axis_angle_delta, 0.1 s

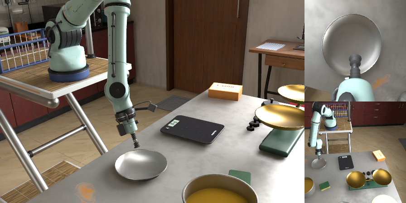R 752 -196 852, 43 -5 -90, 73 -56 38, 40. Camera 1347 -865 1390, -57 72 -39, 79 61 -3

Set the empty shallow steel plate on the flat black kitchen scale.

position: 0.8 -0.6 -1.7; rotation: 0.04 0.99 -0.11 5.3
